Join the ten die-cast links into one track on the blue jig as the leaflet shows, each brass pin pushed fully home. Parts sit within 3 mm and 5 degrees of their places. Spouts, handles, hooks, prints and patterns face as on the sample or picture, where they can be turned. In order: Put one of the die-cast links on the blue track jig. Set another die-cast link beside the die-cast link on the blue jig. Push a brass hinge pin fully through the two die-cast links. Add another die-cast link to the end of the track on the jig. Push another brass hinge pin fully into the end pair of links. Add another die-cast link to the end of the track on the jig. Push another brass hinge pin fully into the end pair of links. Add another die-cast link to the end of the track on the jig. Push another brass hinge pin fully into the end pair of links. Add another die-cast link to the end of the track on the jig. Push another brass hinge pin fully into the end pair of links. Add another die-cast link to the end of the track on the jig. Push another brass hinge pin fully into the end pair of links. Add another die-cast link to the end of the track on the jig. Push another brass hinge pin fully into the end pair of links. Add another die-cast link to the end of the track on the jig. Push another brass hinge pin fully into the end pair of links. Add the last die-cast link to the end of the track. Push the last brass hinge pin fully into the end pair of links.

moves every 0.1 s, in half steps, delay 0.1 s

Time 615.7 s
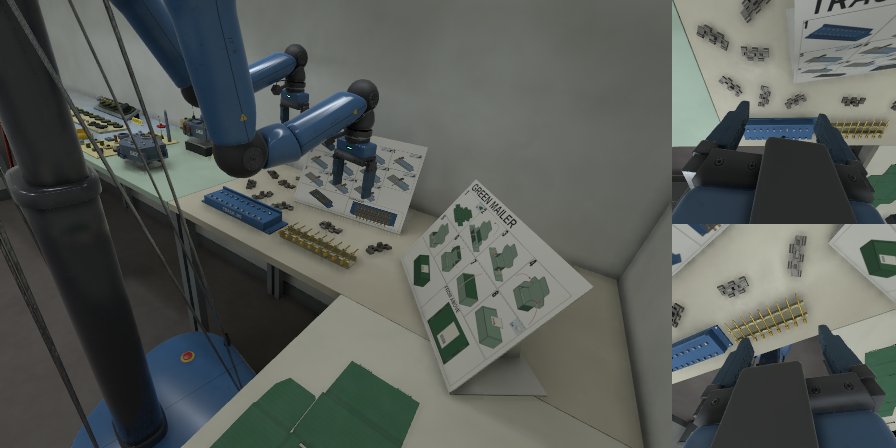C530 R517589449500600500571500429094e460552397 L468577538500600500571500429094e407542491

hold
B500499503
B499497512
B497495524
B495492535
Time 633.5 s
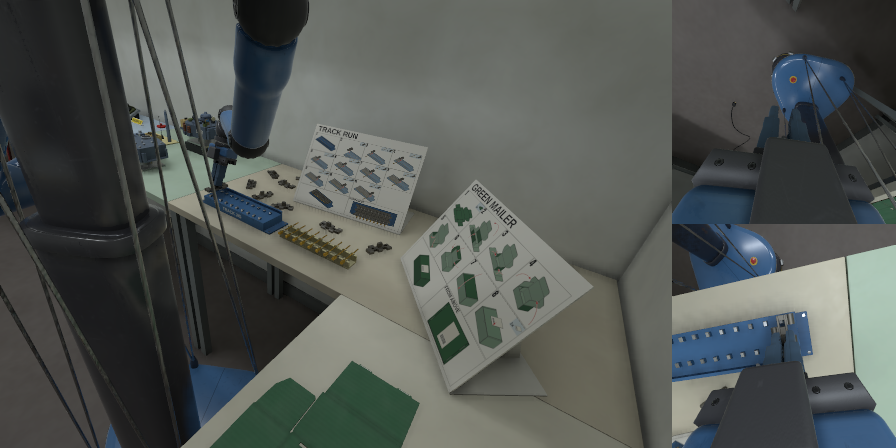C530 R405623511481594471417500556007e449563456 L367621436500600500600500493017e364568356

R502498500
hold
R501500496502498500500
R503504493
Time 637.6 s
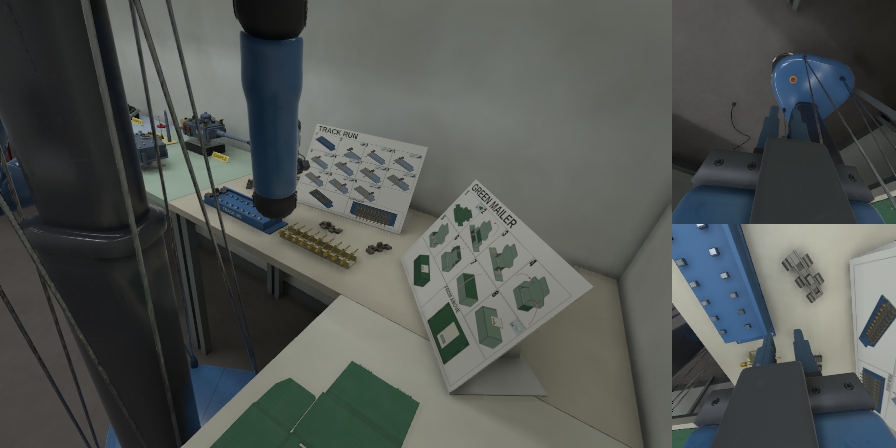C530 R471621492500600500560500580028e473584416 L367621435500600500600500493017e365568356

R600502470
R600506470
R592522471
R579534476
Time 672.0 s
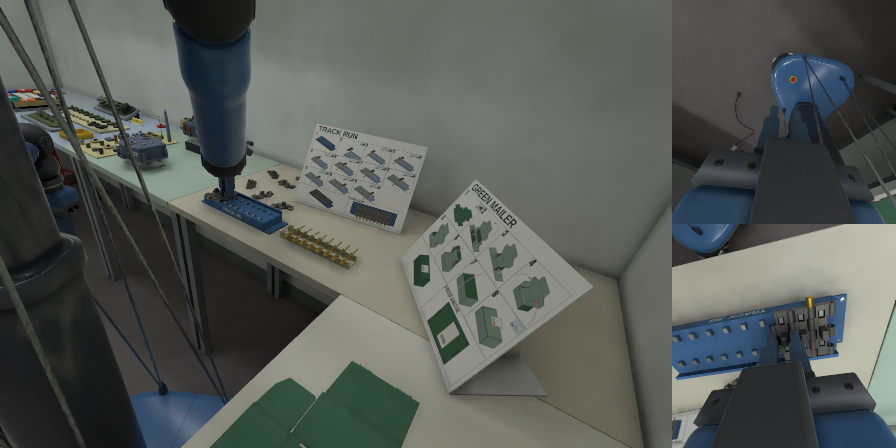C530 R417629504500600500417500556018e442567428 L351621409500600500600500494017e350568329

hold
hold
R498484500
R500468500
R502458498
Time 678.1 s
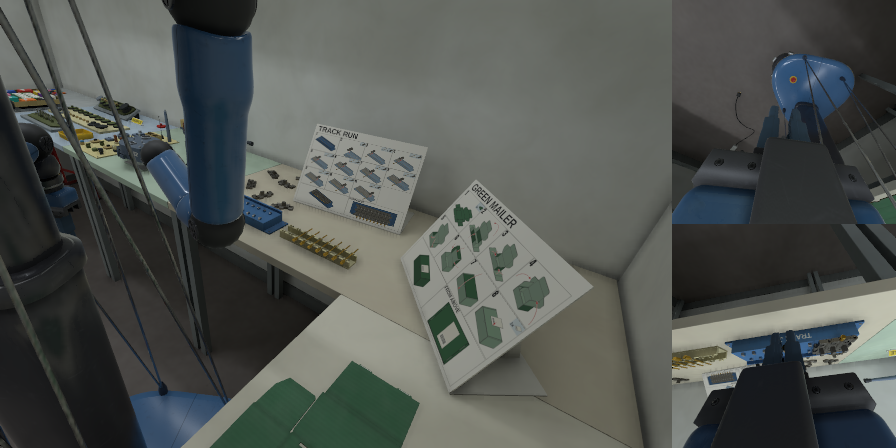C530 R412625469530585544417501555009e449584386 L351621409500600500600500494017e350568329

R424522533
R454524526
R481518517
R495510509
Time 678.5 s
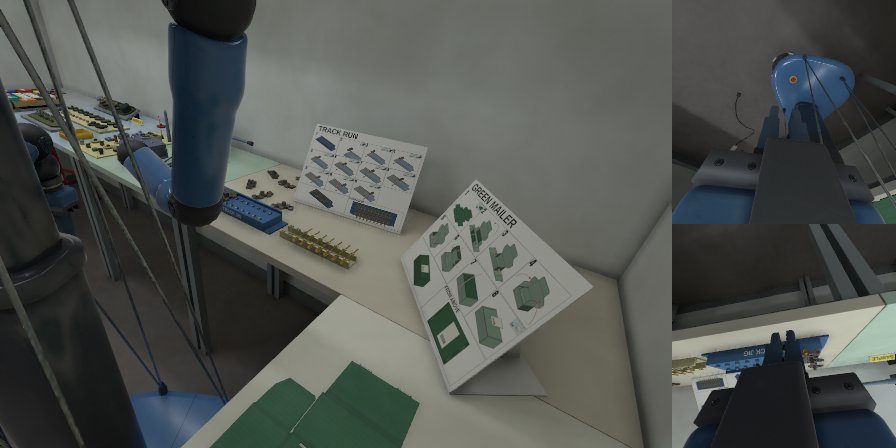C530 R395629476530585544417501555009e437580396 L351621409500600500600500494017e350568329

R501502504
hold
hold
R502510500500498500500
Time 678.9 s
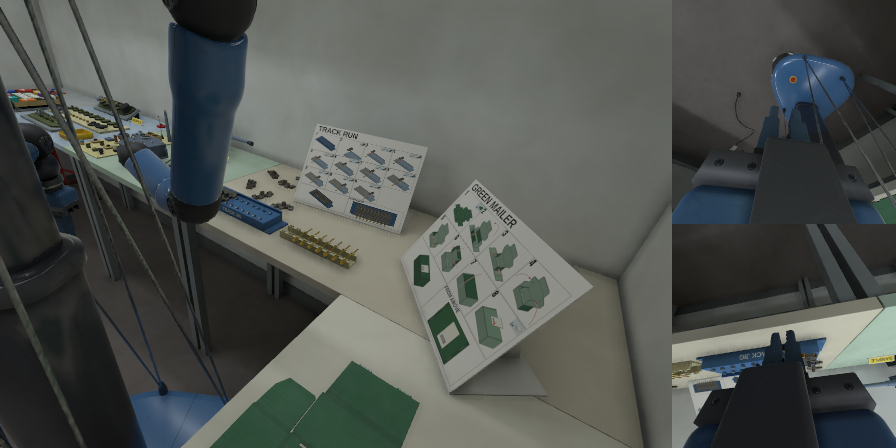C530 R395630477530585544417500555009e436580397 L352621408500600500600500494017e350568329

R504518501502498500500
R505512503
R505504505
R506500509
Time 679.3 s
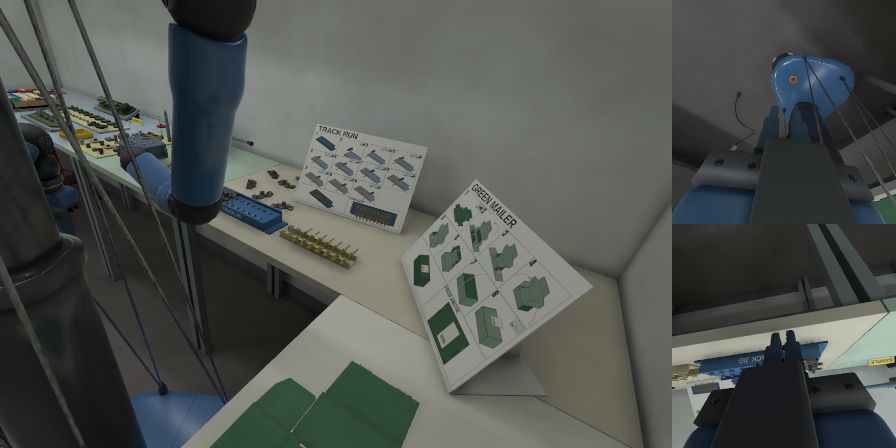C530 R395633477529584545416500555009e437580396 L351621409500600500600500494017e350568329

R506498513
R511498518
R518500525
R524500535
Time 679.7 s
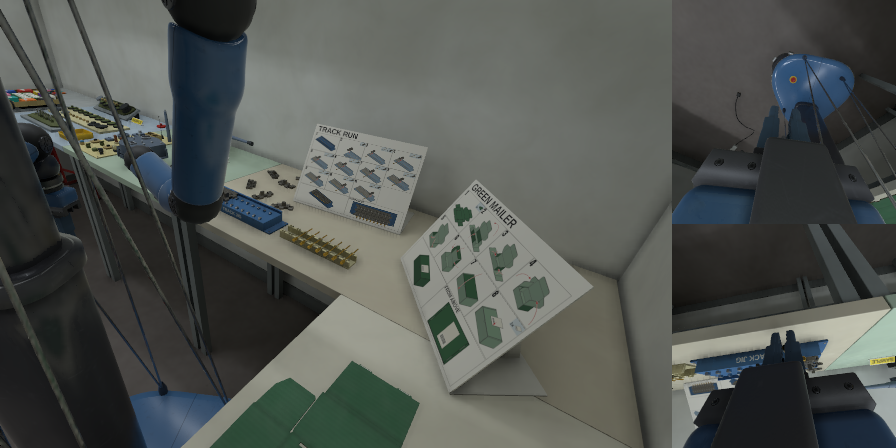C530 R397633480529585545416500554009e437580398 L351621408500600500600500494017e350568329

R530500544
R532500547
R532500545
R527500542
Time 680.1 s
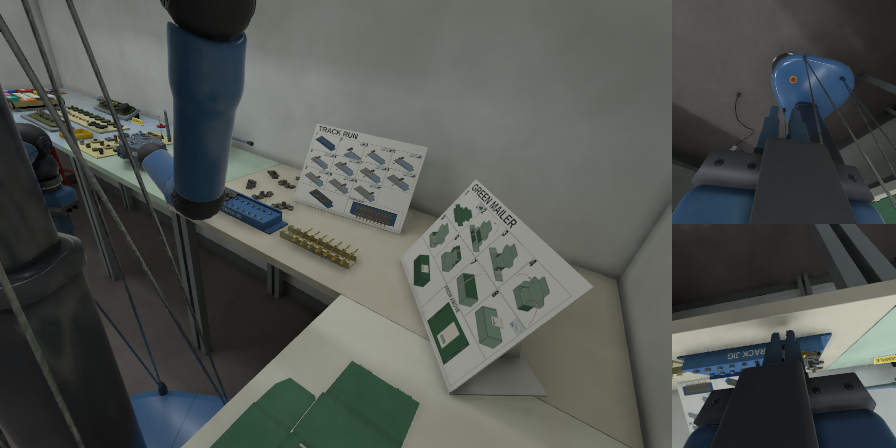C530 R401633487529585545416500554009e437579401 L351621408500600500600500494017e350568329

R524500536
R521500531
R516500524
R511500516
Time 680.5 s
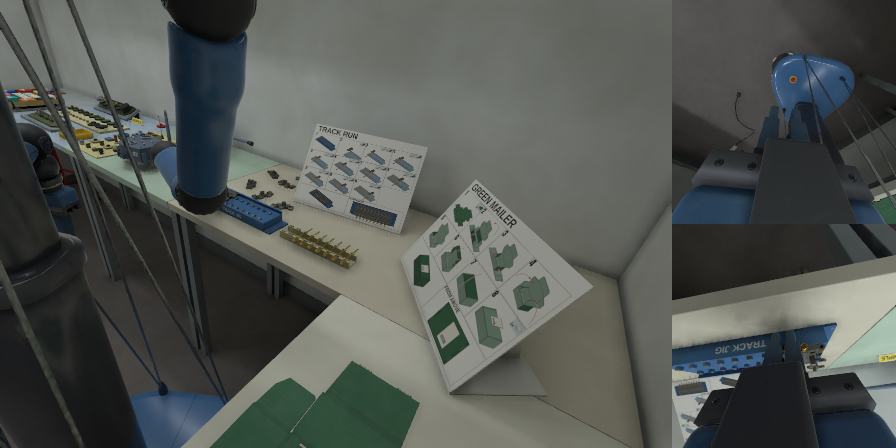C530 R406633494529585545416500554009e437578404 L351621408500600500600500494017e350568329

R508500511
R508500511
hold
hold
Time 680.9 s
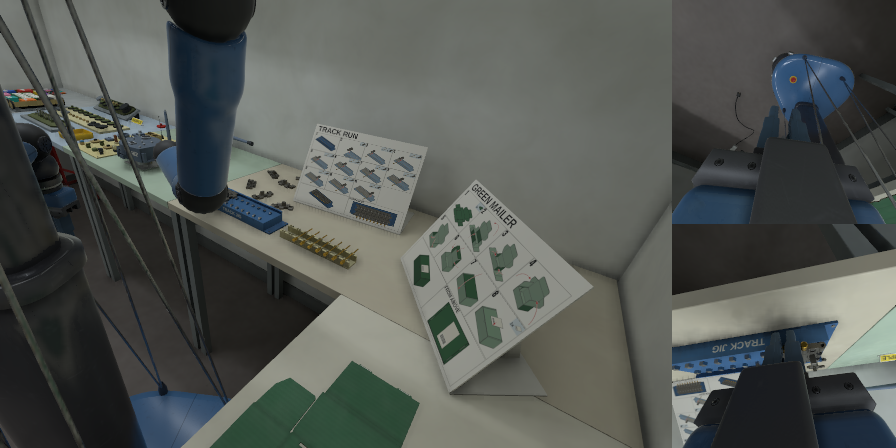C530 R407633495529585545416500554009e437578405 L351621408500600500600500494017e350568329

R505500505
R500500502502500500510
R500500500502500500509
hold
hold
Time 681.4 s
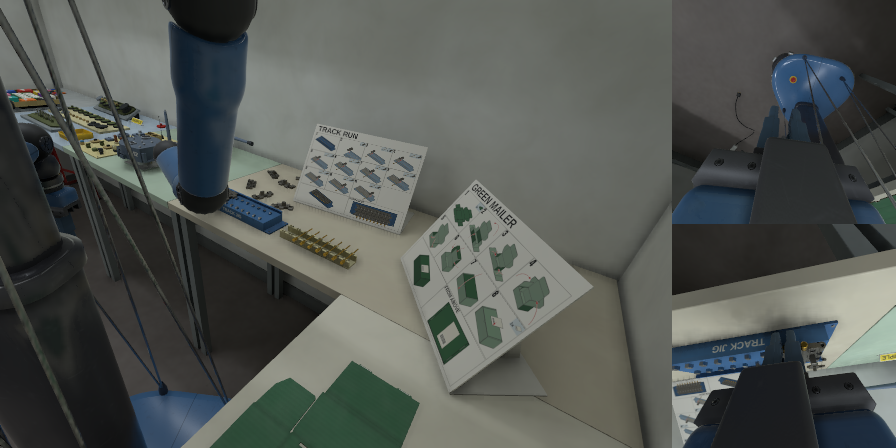C530 R407633495529585545416500554009e437578405 L352621409500600500600500494017e350568329

hold
hold
hold
hold
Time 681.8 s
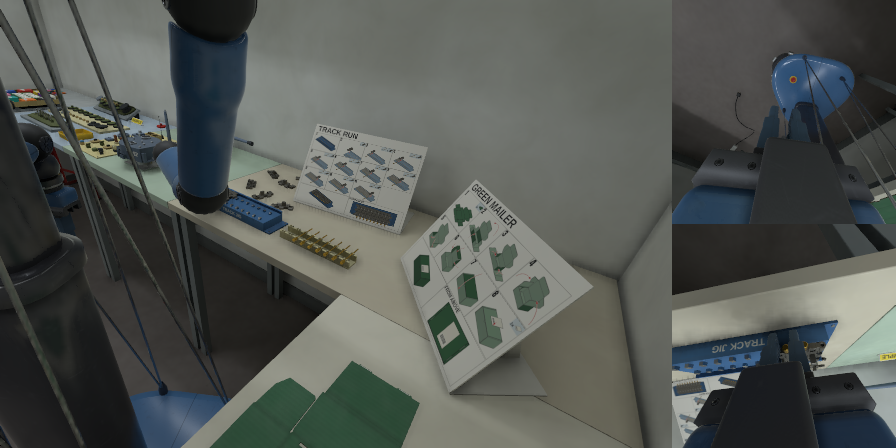C530 R407633495529584545416500554018e437578404 L351621409500600500600500494017e350568329

hold
hold
R497484494
R494468489
R495452485498504502500
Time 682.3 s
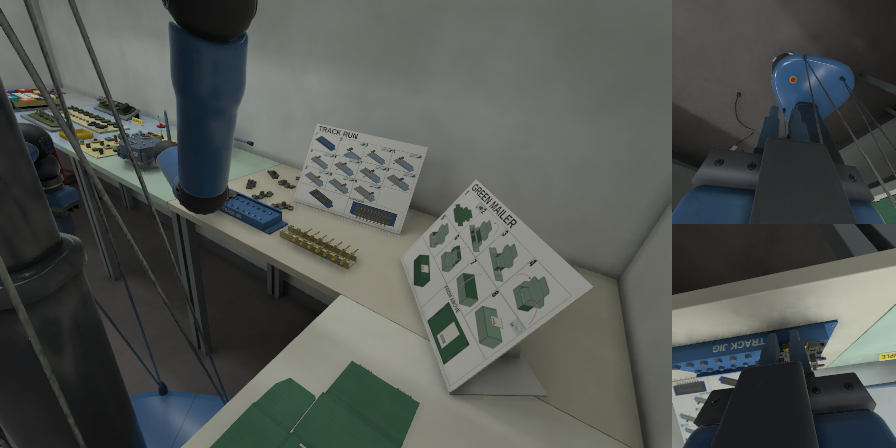C530 R406631495529584545416500554018e437578404 L351621409500600500600500494017e350568329

R503442483497508507511
R528450495496518515500
R557466513494530523500
R578484530492540528500
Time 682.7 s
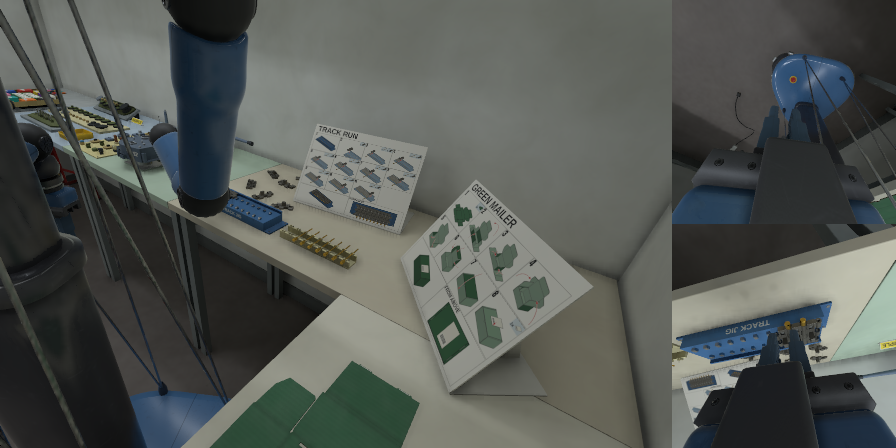C530 R408620492527587542420495560020e439579403 L351621408500600500600500494017e350568329

R587498538491544530500
R592502539489546528500
R591500537488548526500
R591500535486548525500
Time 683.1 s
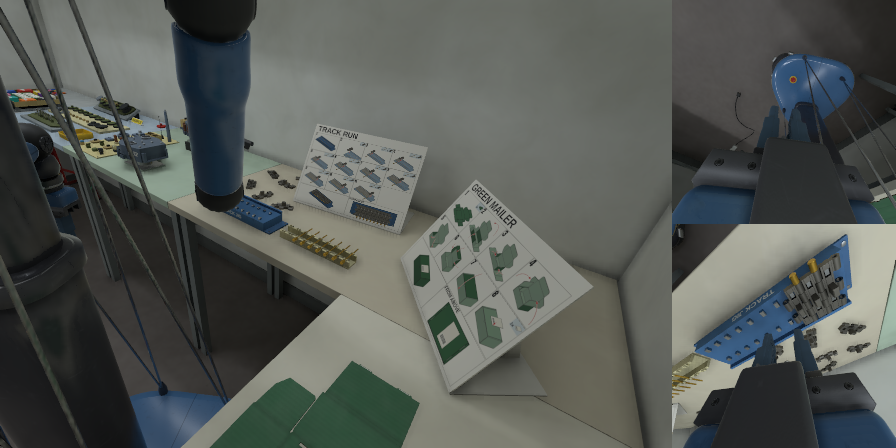C530 R427619499518594528446486583029e445577410 L351621409500600500600500494017e350568329

R591502535486546523500
R589506538485548519500
R589514538485548517500
R581530533484544515500
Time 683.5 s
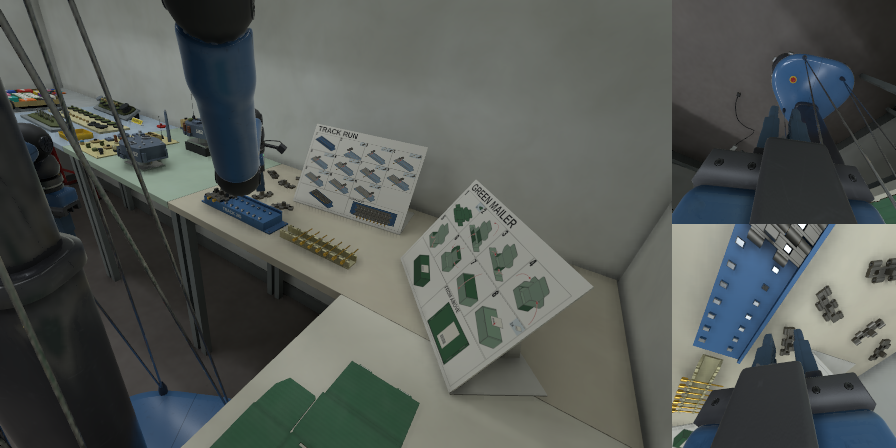C530 R447619508508599512483489598029e453572422 L351621408500600500600500494017e350568329

R567542527486536513500
R543538517491522508500
R519524507496510503500
R504512501500504500500
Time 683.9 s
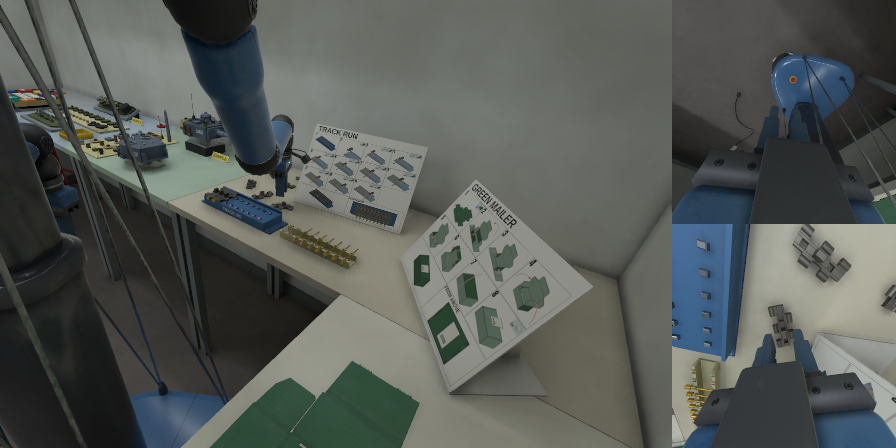C530 R462627514500600500510500599029e460565434 L352621409500600500600500494017e350568329

hold
hold
hold
R500510498500498500500
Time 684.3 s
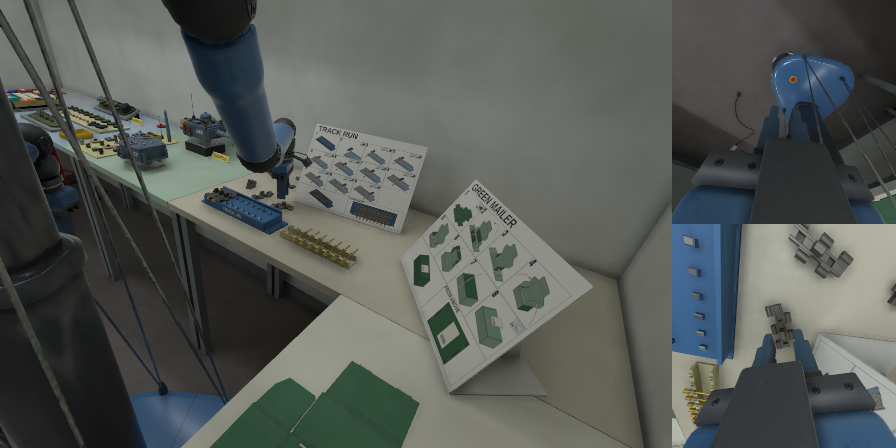C530 R462629514500600500512500599029e460564434 L351621408500600500600500494017e350568329

R499522496500496498500
R499528496
R499528496500498500500
R502520498
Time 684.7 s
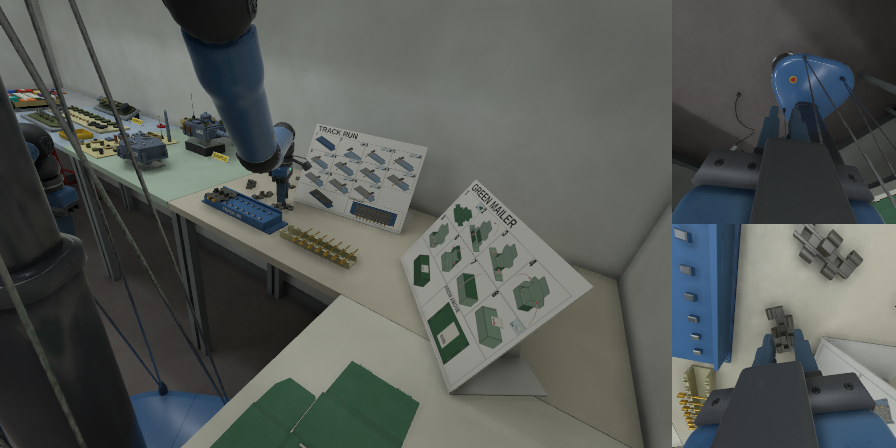C530 R462633513501600500511500599029e460564434 L351621409500600500600500494017e350568329

R502512500
R500506500
hold
hold
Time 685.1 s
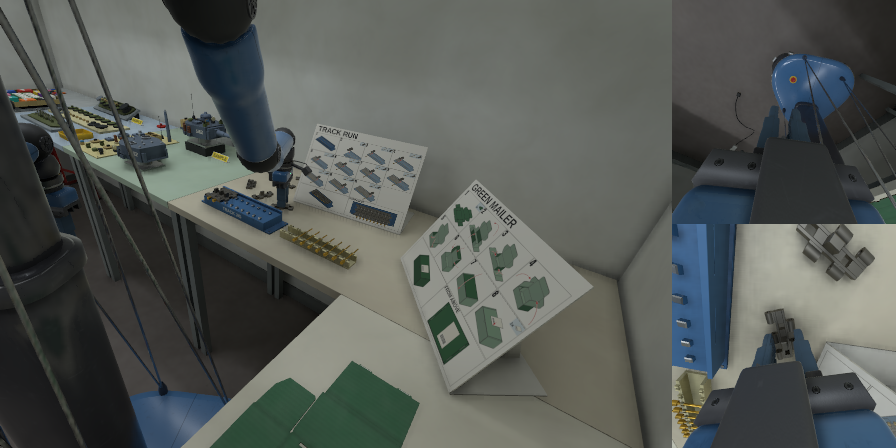C530 R462636513500600500510500599029e460564434 L351621409500600500600500494017e350568329

R500498500500500500472
hold
R500500500
hold
hold
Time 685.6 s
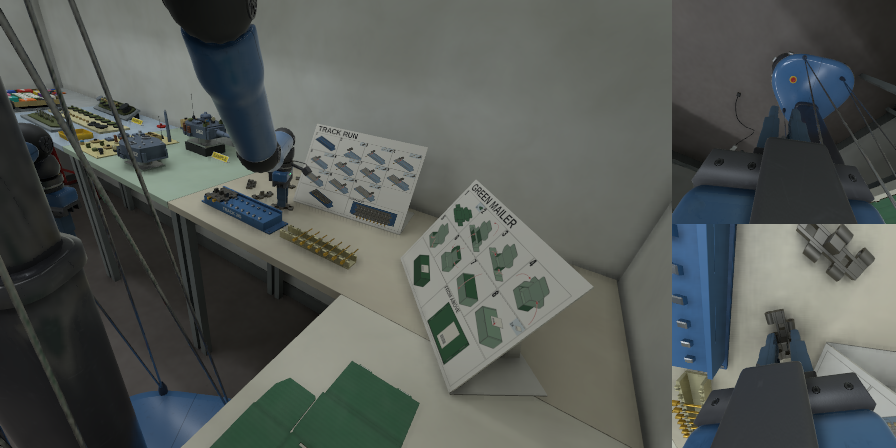C530 R462636513500600500510500599013e460564434 L351621409500600500600500494017e350568329

hold
hold
hold
R498482498500504500500
R491462497500512500500
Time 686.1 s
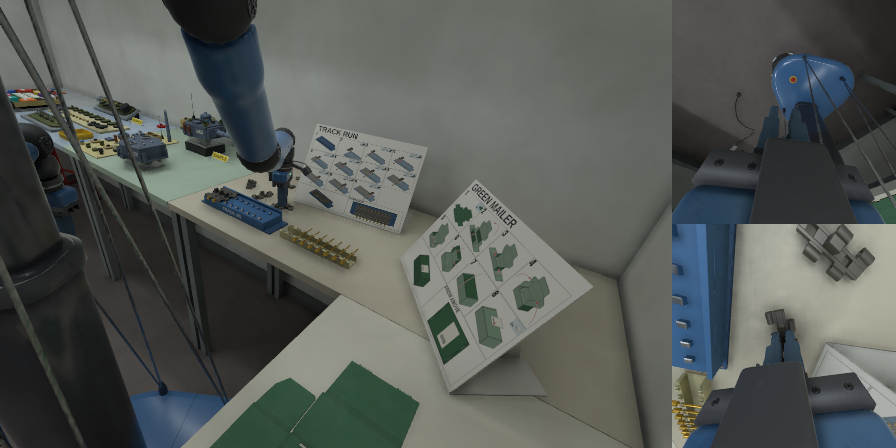C530 R462636513500600500510500599007e460564434 L351621409500600500600500494017e350568329

R474440492500536500500
R457426487500560500500
R446428481500580500500
R438438478500592500500
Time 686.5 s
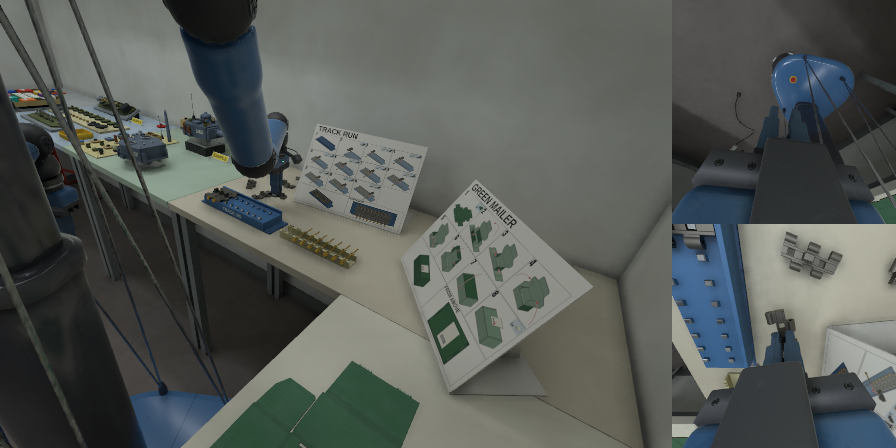C530 R456623511501600500543499590007e458566431 L351621409500600500600500494017e350568329

R434462479498598500500
R434486479498598500500
R434496479500598500500
R436500478500598502500
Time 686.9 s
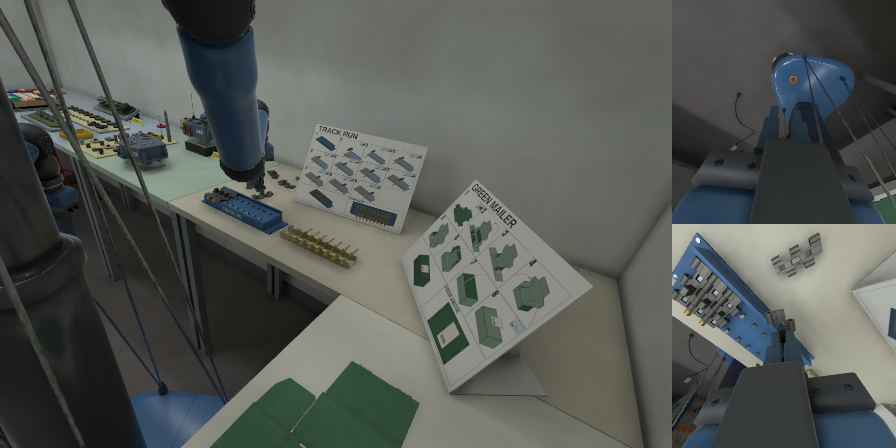C530 R441616506501600500593499537007e452568428 L351621409500600500600500494017e350568329

R436500478500598502500
R438504478500596500500
R446518483500580500500
R457532487500562500500
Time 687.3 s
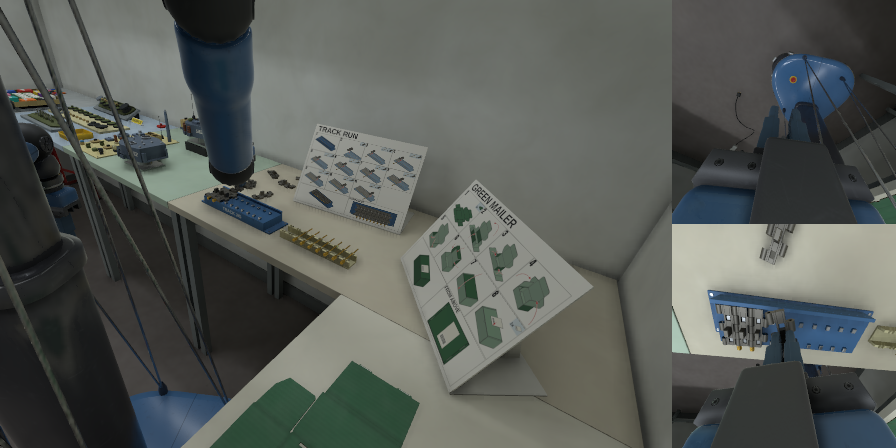C530 R427617501501600500594499467007e447570425 L351621408500600500600500494017e350568329

R476534492500538500500
R491526497
R498514498500504502500
hold
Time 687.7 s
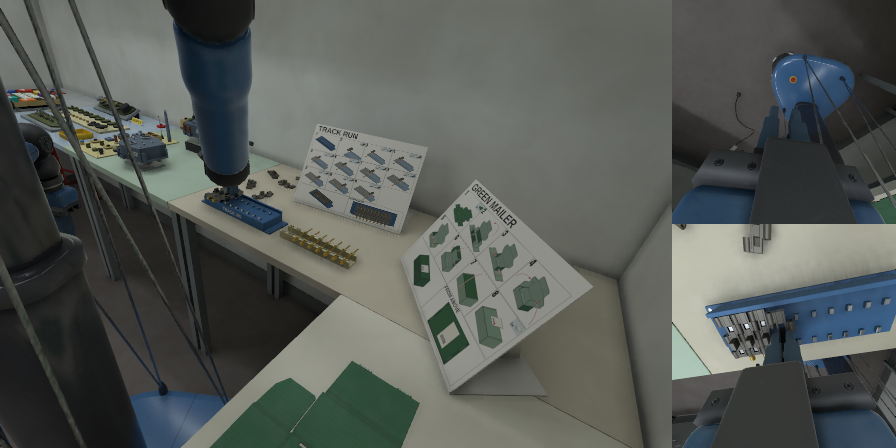C530 R422623500500600499584499446007e445570424 L351621409500600500600500494017e350568329

hold
hold
R499500504
R499504506
R499506504502500500500
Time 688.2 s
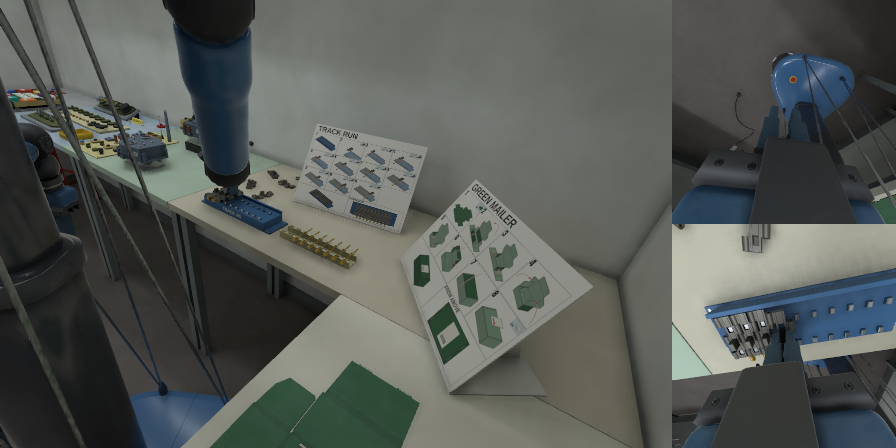C530 R422624500500600499584500445007e445570424 L351621408500600500600500494017e350568329

R500508500
R500510498
R500510500
R500510500
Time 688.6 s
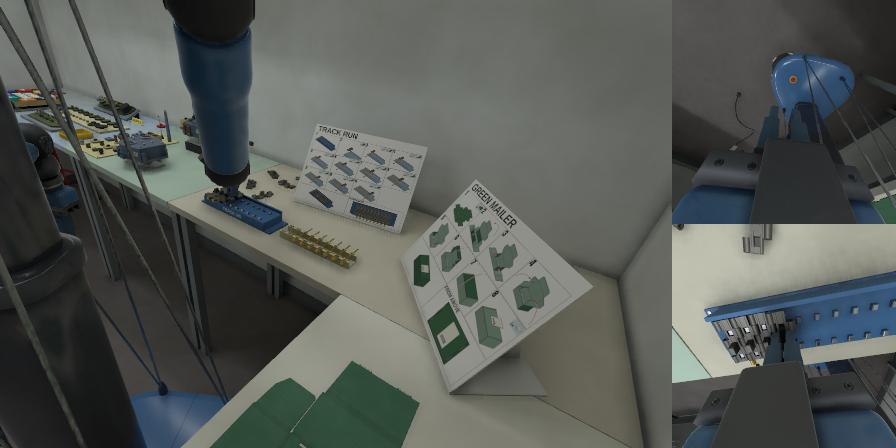C530 R422626501500600500584500445007e445570424 L351621409500600500600500494017e350568329

R500510500
R500508500
hold
hold
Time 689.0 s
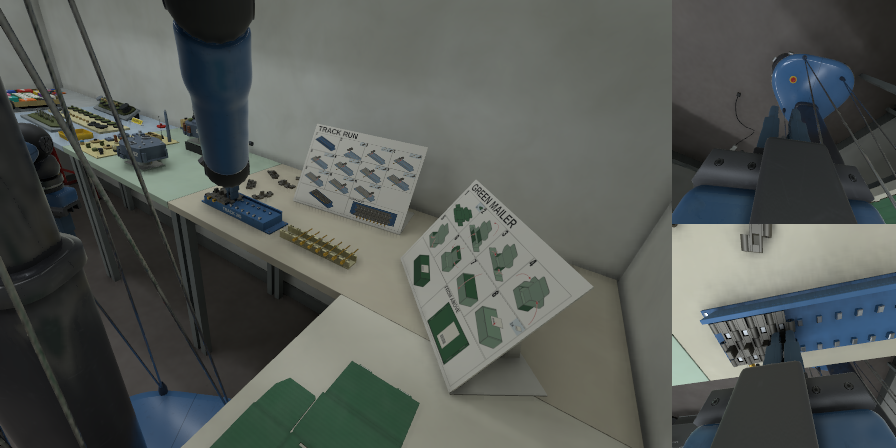C530 R422628501500600500584500445007e445570424 L351621409500600500600500494017e350568329

R500500500500500500511
hold
hold
hold
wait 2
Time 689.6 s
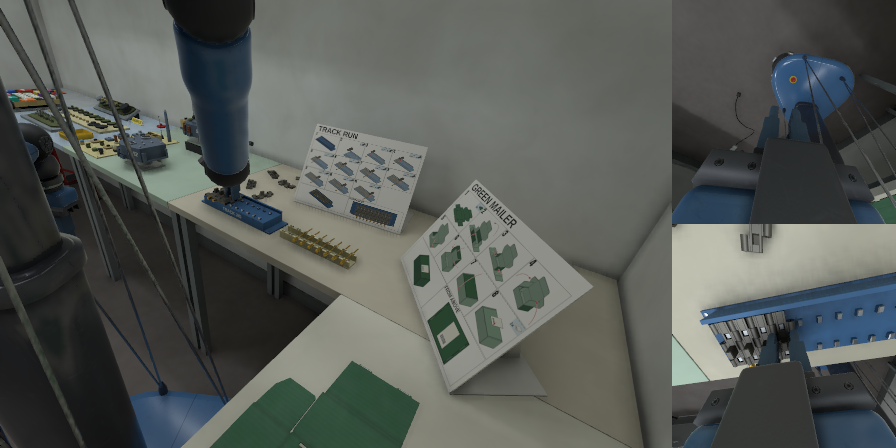C530 R422628501500600500584500445018e445570424 L351621409500600500600500494017e350568329

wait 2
R500484500
R502468500500498500500
R504458497502494500500
R511458490502484498500
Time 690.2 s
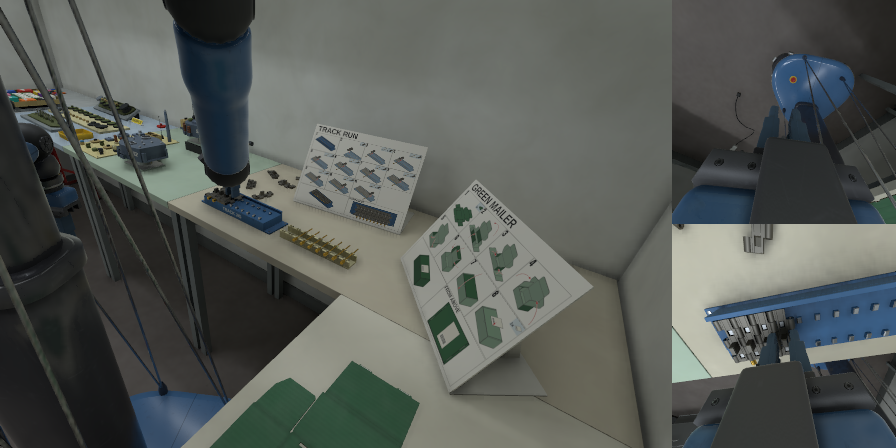C530 R422625501500600500584500446018e445570424 L351621409500600500600500494017e350568329

R525474478505460495500
R541492465507436491500
R553500455508420487500
R558500450508412485500
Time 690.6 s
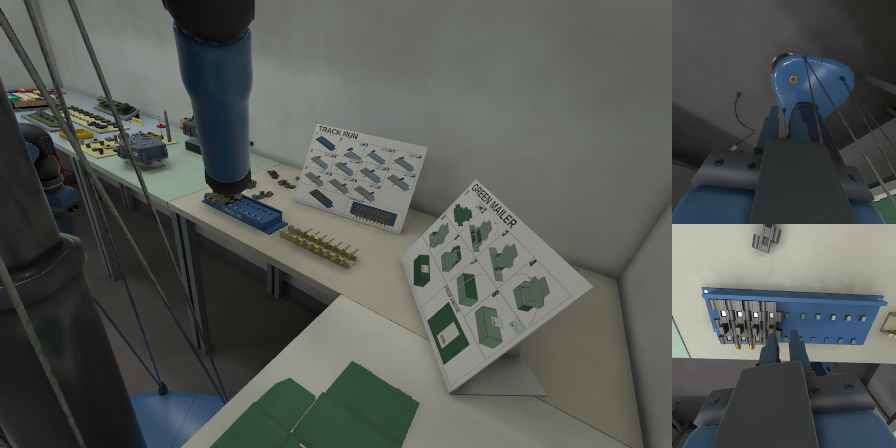C530 R427619496503600504596498472018e447574418 L351621409500600500600500494017e350568329

R558500448507410483500
R558500450507408479500
R558500450504408475500
R558500450502410473500
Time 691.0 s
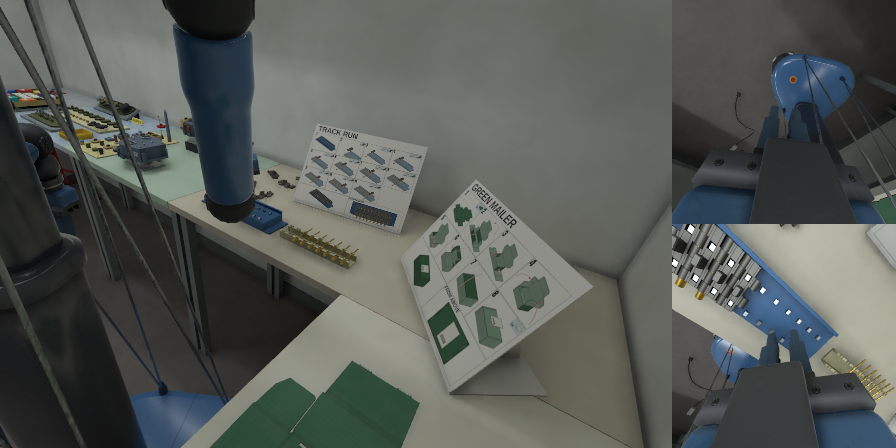C530 R440619485510598515591485539018e453581401 L351621408500600500600500494017e350568329

R558500450499410472500
R558498450499410470500
R558498450497412468500
R558498450496414464500
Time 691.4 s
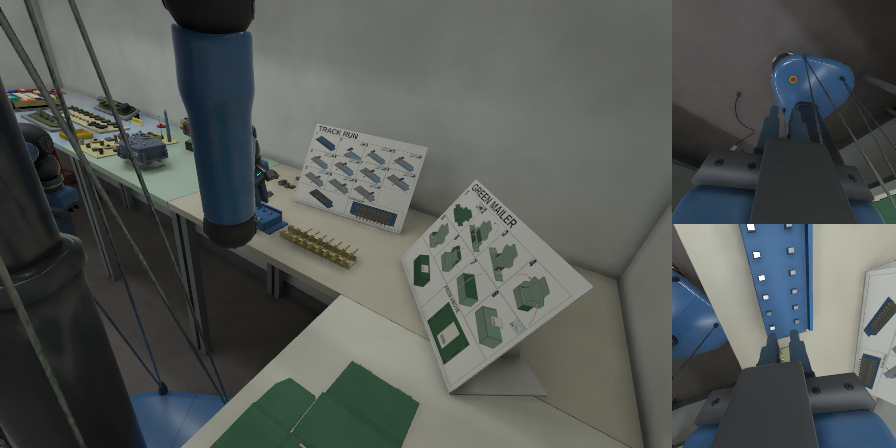C530 R453618474516595525540470586018e457585383 L351621409500600500600500494017e350568329

R558498448496414462500
R558500448493414459500
R558506450491416457500
R557516450491418457500
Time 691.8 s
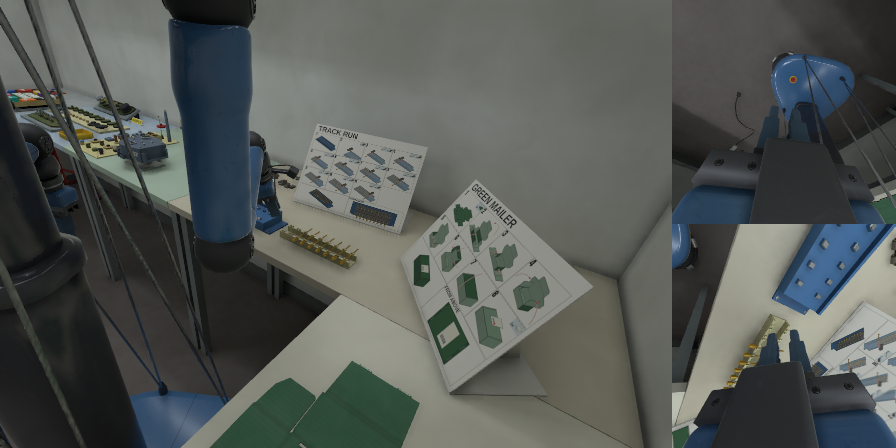C530 R467618462523591535470472591018e460584364 L351621409500600500600500494017e350568329

R551532455491426459500
R544544462492440463500
R528540475494462475500
R512528488496482488500
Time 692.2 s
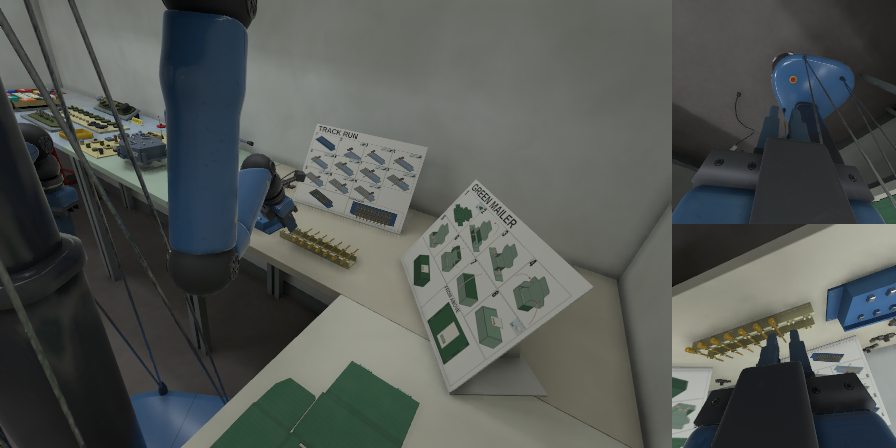C530 R478625452528586543421495562018e457580347 L351621408500600500600500494017e350568329

hold
R500504500500498498500
hold
hold
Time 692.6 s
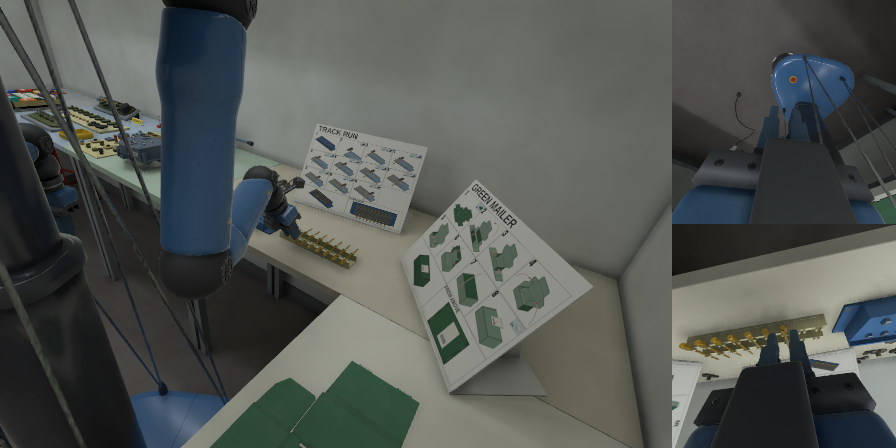C530 R480628451529585544416500555018e456580345 L351621409500600500600500494017e350568329

R500508498
R500518498500500502500
R500522498
R500524498
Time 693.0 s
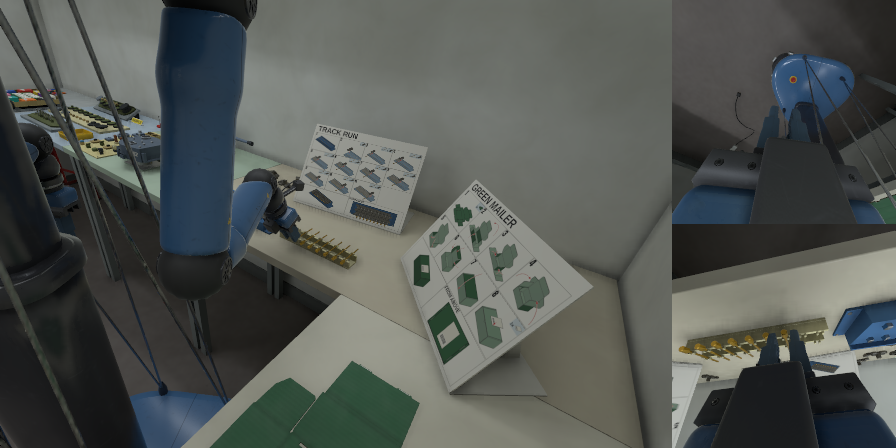C530 R480630450529585545416500555018e456579345 L351621408500600500600500494017e350568329

R500522500
R500518500
R500510500
R500506500
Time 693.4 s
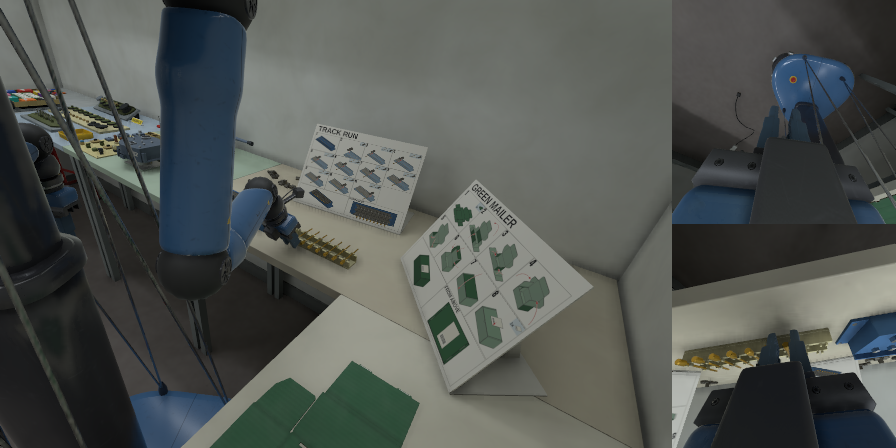C530 R480635450529585545416500554018e456579345 L351621408500600500600500494017e350568329

hold
hold
R500498500500500500482
hold
hold
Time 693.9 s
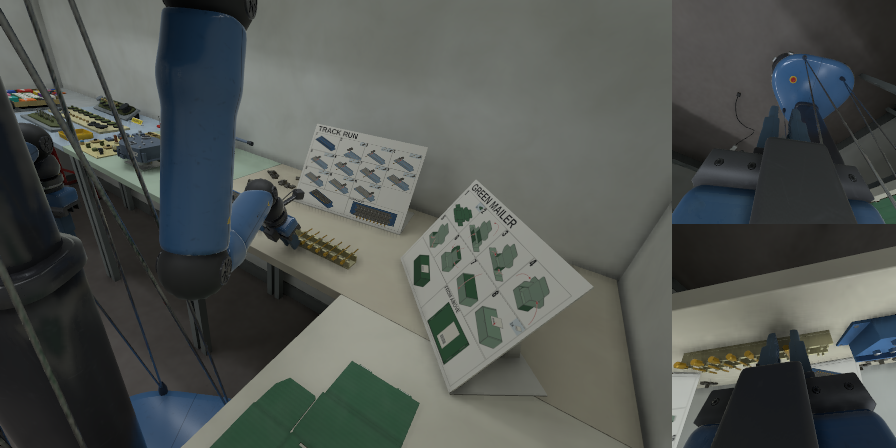C530 R480636450529585545416500555018e456579345 L351621408500600500600500494017e350568329

hold
hold
hold
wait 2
R500484500
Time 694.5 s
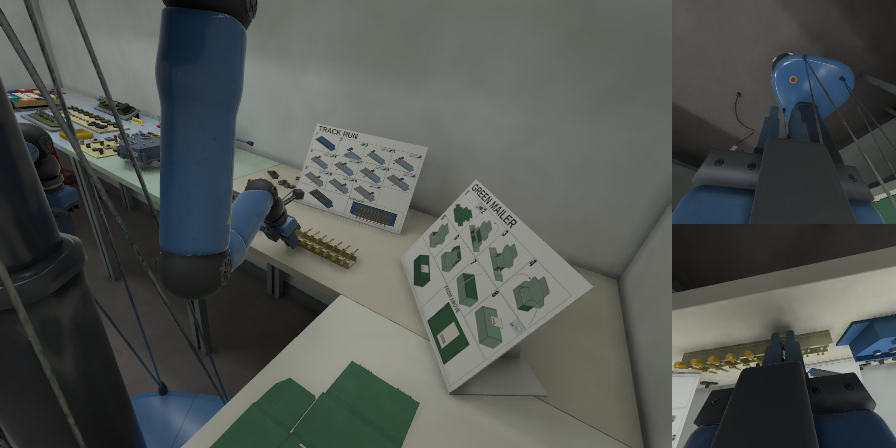C530 R480636450529585545416500555009e456579345 L351621408500600500600500494017e350568329

R498466500
R492450501
R481446505
R453464512
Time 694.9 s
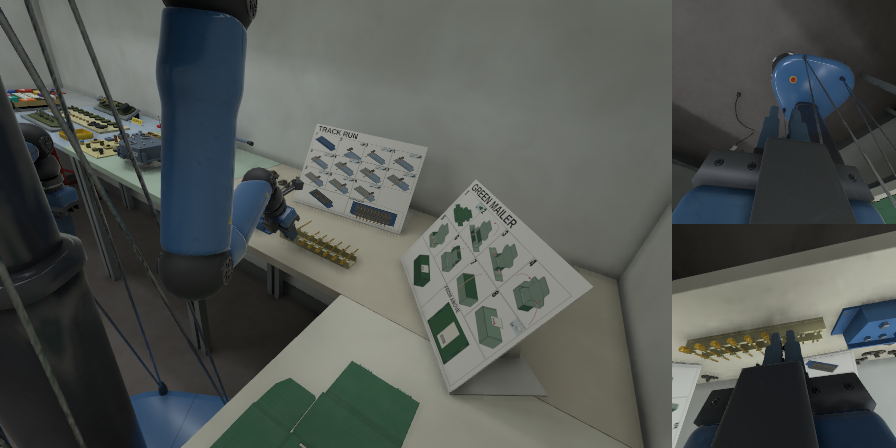C530 R478628450529585545416500555009e456579344 L351621408500600500600500494017e350568329

R426486518
R409498523
R399500527
R395500528
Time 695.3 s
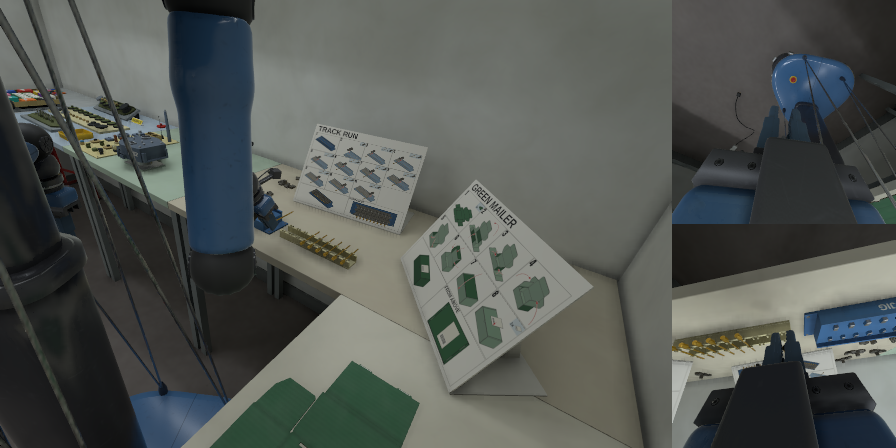C530 R461624455529585545416500555009e465581350 L351621408500600500600500494017e350568329

R393502526
R393502526
R395500526
R395500528
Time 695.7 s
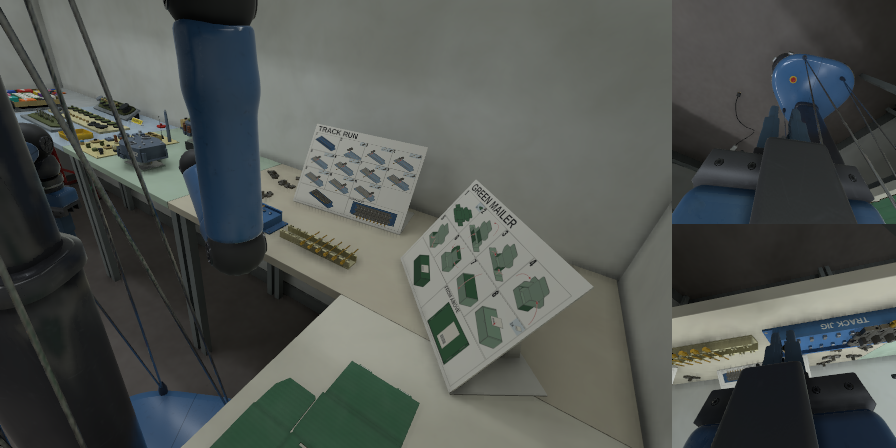C530 R438625460529585545416500555009e465584366 L351621409500600500600500494017e350568329

R397500527
R397500525
R397502527500500500500
R408510532
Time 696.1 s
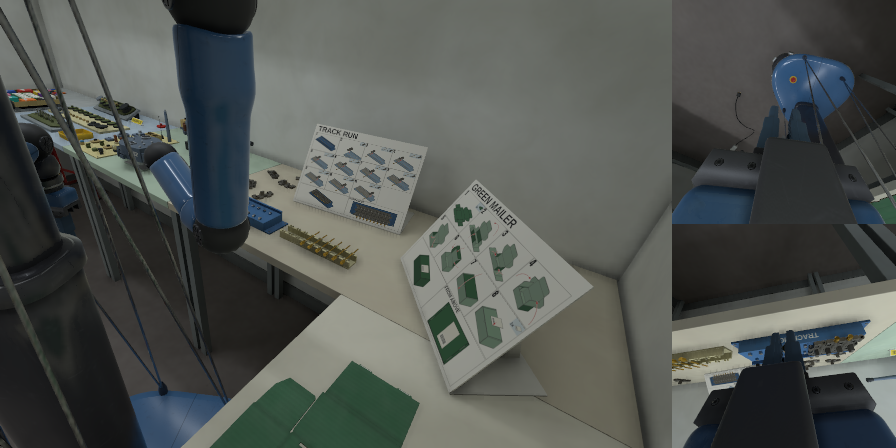C530 R414625466529585545416500555009e454585381 L351621409500600500600500494017e350568329

R424520533
R454524528
R481520519
R495510509
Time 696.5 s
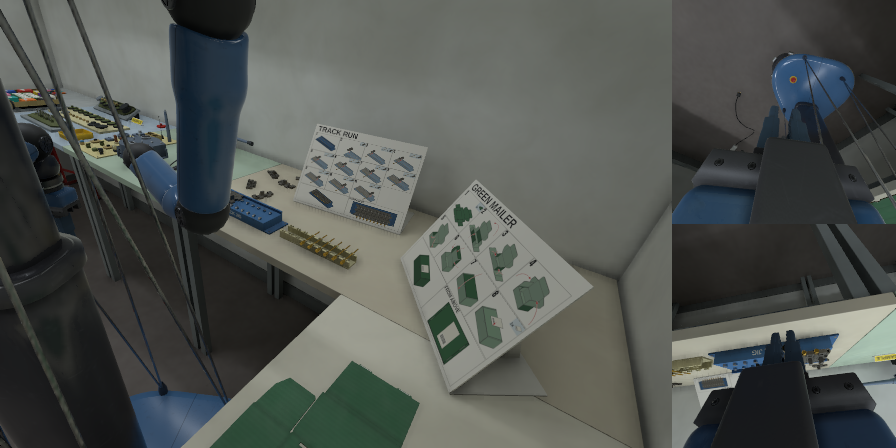C530 R400629473530584544416501555009e442582392 L351621409500600500600500494017e350568329

R500502502
hold
hold
R500510500500502500500
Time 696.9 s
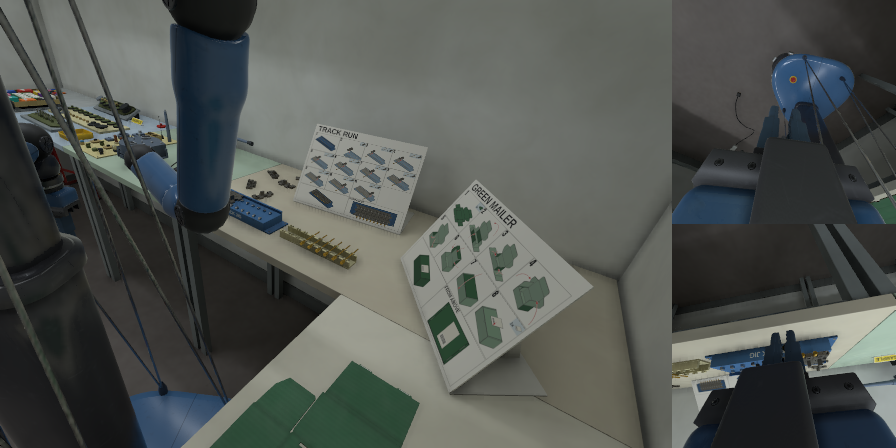C530 R400630473529585545416500555009e441582392 L351621408500600500600500494017e350568329

R502518500
R502514502
R505504505
R506500509
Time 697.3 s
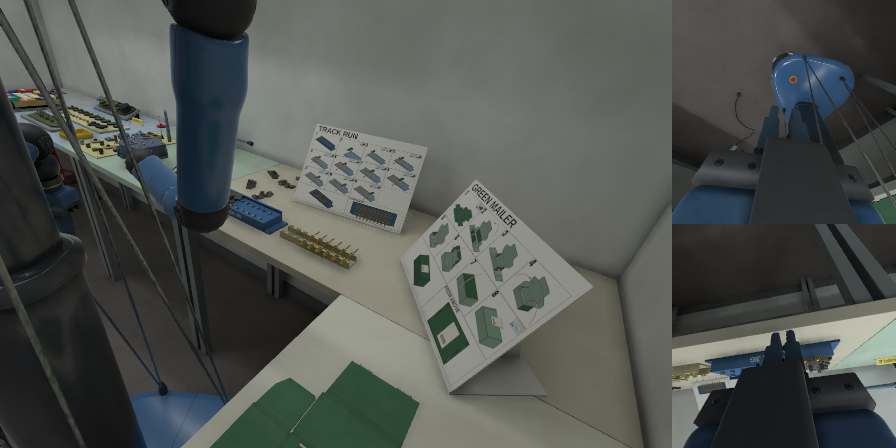C530 R401633474530585544417500555009e441582393 L351621409500600500600500494017e350568329

R508500513
R513498518
R516498526
R522500535
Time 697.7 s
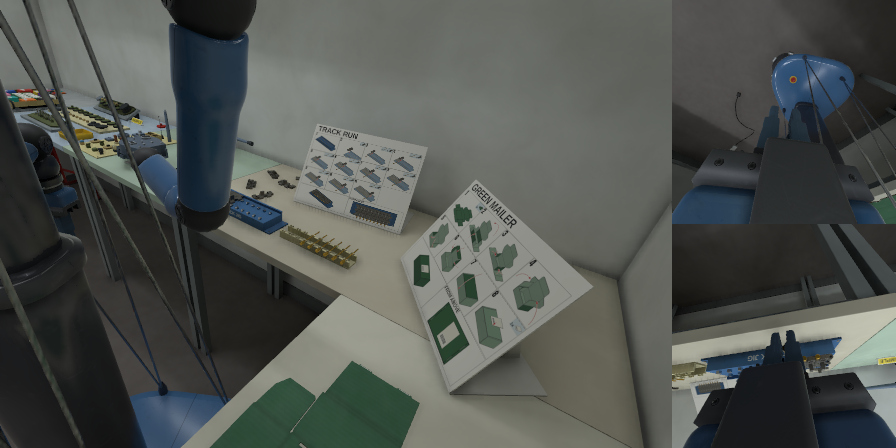C530 R402633477529585544417500555009e441582393 L351621408500600500600500494017e350568329

R530500544
R532500545
R532500545
R527500542
